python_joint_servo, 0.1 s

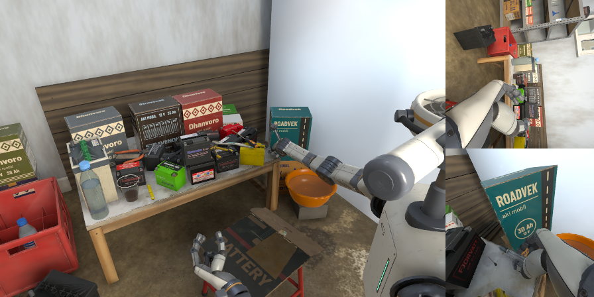R joints 43 53 1 28 -4 -44 113, 429 -760 343, 63 -37 -69, -55 -83 -5, 2, tips 16 36 123, 15 63 125, 6 44 66, -10 41 58, -21 40 53. L joints 26 35 -43 109 21 -10 146, 505 -12 496, 23 -90 37, -91 -6 41, 39, tips 15 -20 124, 24 -74 125, 6 -74 125, -10 -40 66, -21 -39 60. Torso joints 9. Camera 300 516 1107, 25 -83 -51, -96 -27 -3
right.servo_j([0.742, 0.931, 0.026, 0.490, -0.065, -0.761, 1.976])
right.gripper.move(0.002)
right.move_thumb(0.016, 0.036, 0.123)
right.move_index(0.015, 0.063, 0.125)
right.move_middle(0.006, 0.044, 0.066)
right.move_ring(-0.010, 0.041, 0.058)
right.move_little(-0.021, 0.040, 0.053)
left.servo_j([0.462, 0.609, -0.748, 1.902, 0.367, -0.179, 2.545])
left.gripper.move(0.039)
left.move_thumb(0.015, -0.020, 0.124)
left.move_index(0.024, -0.074, 0.125)
left.move_middle(0.006, -0.074, 0.125)
left.move_ring(-0.010, -0.040, 0.066)
left.move_little(-0.021, -0.039, 0.060)
torso.move(0.009)

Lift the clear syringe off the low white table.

right.servo_j([0.724, 0.936, 0.035, 0.530, -0.052, -0.789, 1.968])
right.gripper.move(0.000)
right.move_thumb(0.016, 0.048, 0.119)
right.move_index(0.018, 0.046, 0.119)
right.move_middle(0.006, 0.044, 0.063)
right.move_ring(-0.010, 0.041, 0.057)
right.move_little(-0.021, 0.041, 0.051)
left.servo_j([0.477, 0.587, -0.757, 1.880, 0.365, -0.181, 2.539])
left.move_little(-0.021, -0.039, 0.059)
